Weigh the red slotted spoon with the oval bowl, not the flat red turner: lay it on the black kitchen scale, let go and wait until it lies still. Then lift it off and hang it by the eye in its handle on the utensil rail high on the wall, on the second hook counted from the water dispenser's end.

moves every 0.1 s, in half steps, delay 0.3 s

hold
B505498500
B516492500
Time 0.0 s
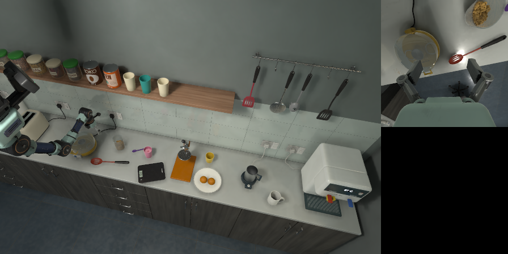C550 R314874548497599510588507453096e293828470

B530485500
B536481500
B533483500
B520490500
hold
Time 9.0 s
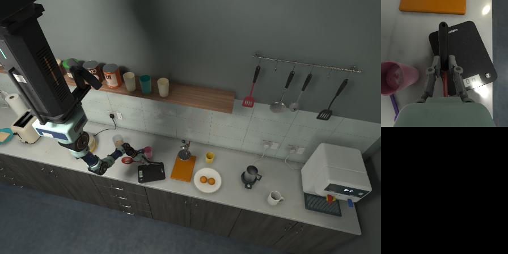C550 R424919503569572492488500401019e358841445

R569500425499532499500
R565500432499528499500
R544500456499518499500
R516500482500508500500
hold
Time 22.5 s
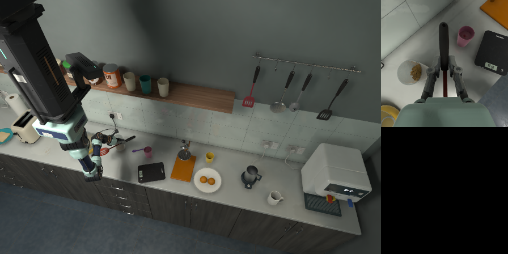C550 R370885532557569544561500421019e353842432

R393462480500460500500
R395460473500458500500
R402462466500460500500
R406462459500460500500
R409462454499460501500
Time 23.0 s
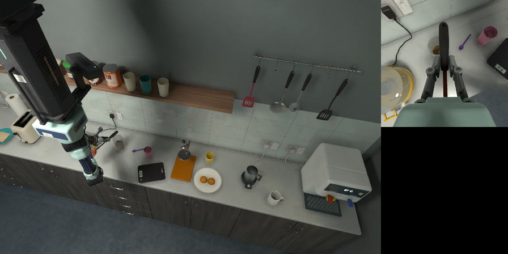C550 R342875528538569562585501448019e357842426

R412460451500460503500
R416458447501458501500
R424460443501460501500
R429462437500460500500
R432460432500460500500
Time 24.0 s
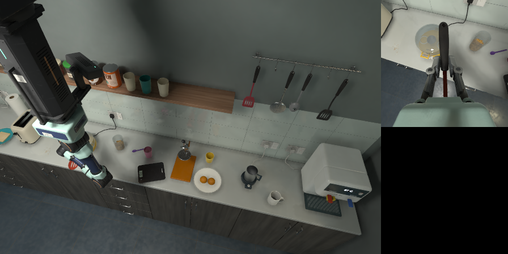C550 R300854500488567573599501516019e371840423

hold
hold
B500498500
B499495500
B499491500
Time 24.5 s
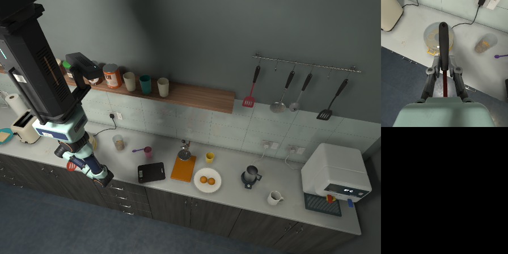C550 R297852496482568572597501523019e372840424

B499487500
B498483500
B497480500
B497476500
B497473500
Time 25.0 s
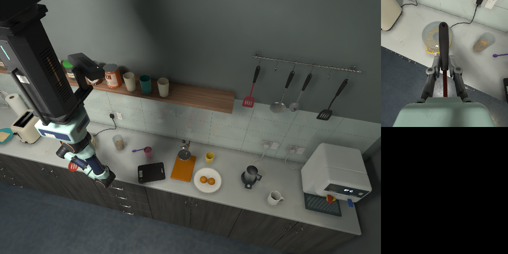C550 R301852495482568572597501523019e375840423

B497469500
B496466500
B495462500
B495459499
B495456499
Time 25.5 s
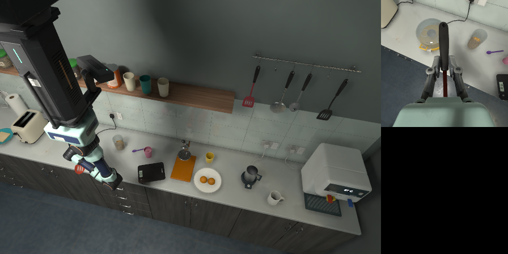C550 R314852490482568572597501523019e388840419

B495452500
B494450500
B494448500
B493445500
B493442500
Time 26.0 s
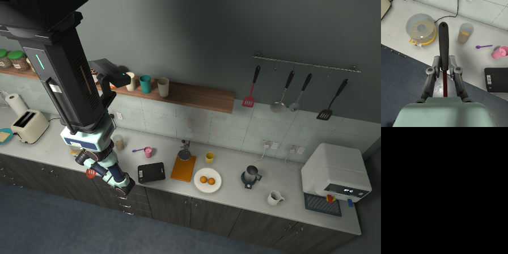C550 R336852483482568572597501523019e409840412

B493438499
B493437499
B492434500
B492432500
B492431500
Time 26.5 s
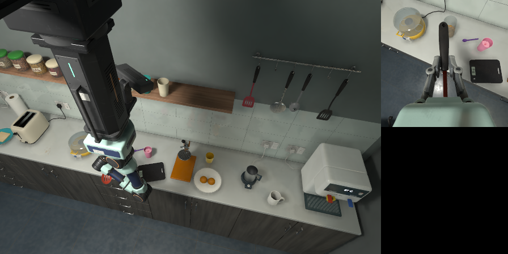C550 R365852473482568572597501523019e437840402

B492430500
B491429500
B491427499
B491424499
B491424500
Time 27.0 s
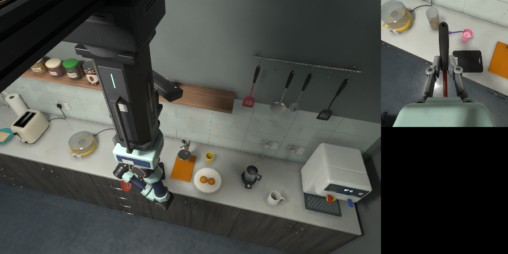C550 R399852461482568572597501523019e471840390

B491422500
B491422500
B491422499
B491423499
B491421500
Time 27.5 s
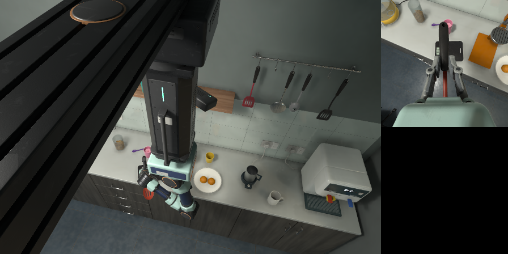C550 R437852447482568572597501523019e508840377

B491420500
B490421500
B490422500
B491423500
B491422499
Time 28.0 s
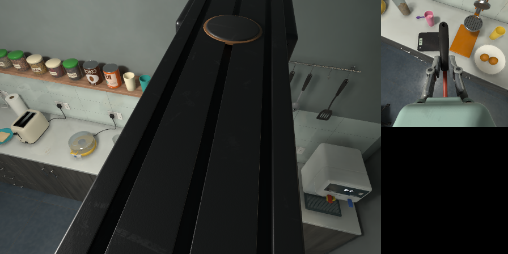C550 R477852434483568572597501523019e547840363

B491424499
B491425500
B491426500
B492428500
B492431499
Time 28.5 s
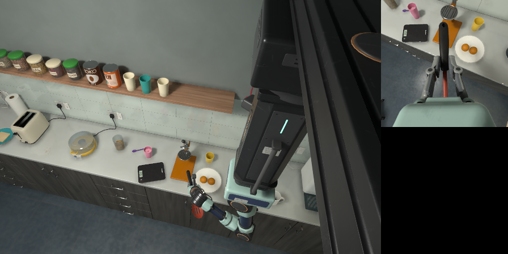C550 R515852420483568572597501523019e586840349

B492432499
B492433500
B492435500
B493438500
B493439500
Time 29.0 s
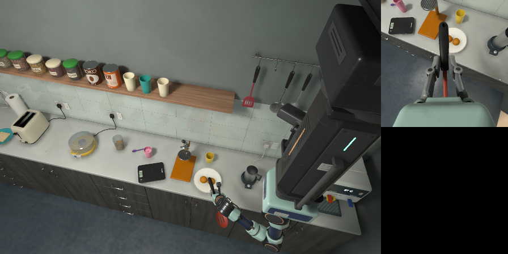C550 R551852408483568572597501522019e621840336

B493442500
B493444499
B494448499
B495452500
B495455500
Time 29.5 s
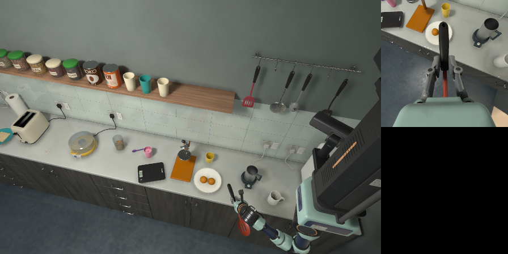C550 R581852397483568572597501522019e652840325

B495457500
B495461500
B496464500
B496467500
B496470500
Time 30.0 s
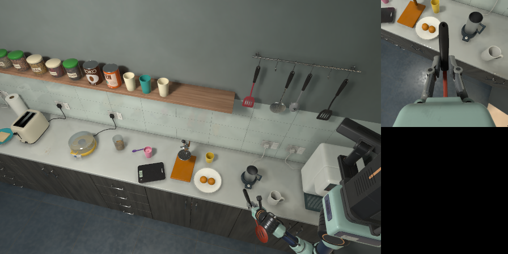C550 R604852389483568572597501522019e677840317

B497474500
B498478500
B498481500
B498485500
B498489500
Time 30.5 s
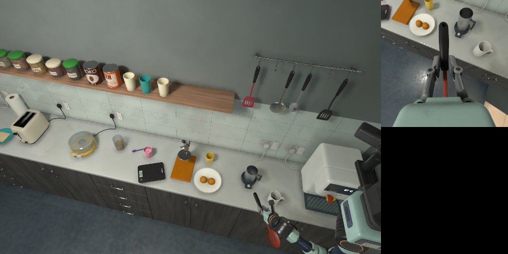C550 R619852383483568572597501522019e693840311

B499493500
B500496500
hold
hold
R496496507
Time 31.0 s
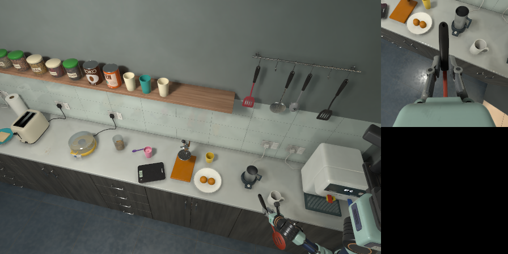C550 R625852381483568572597501522019e700840308

R478480538506504500500
R459462573513510502500
R452450594516512502500
R458446594516512502500
R465440593516512502500
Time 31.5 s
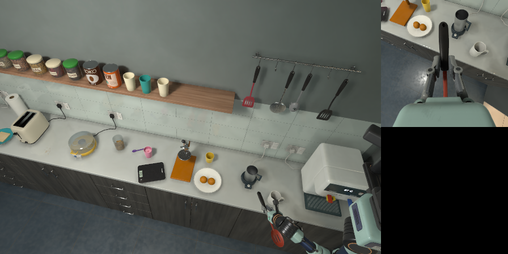C550 R623849386484566574598501521019e696841310

R470434593514512500500
R477428594514512500500
R483426592514512500500
R490424588513512499500
R494422586513512499500
